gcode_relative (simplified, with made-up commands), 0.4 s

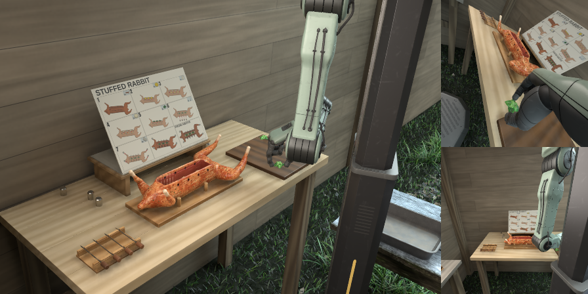R 185 -225 75, 2 0 -100, 93 36 1, 21, tips 19 28 148, 20 83 150, 8 53 82, -13 50 73. Base. Camera -15 1236 839, 25 -86 -44, -95 -30 4

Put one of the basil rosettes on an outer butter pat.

G91 G1 X69.6 Y54.4 Z36.2 A0.4 B-2.3 C9.7 S6.5
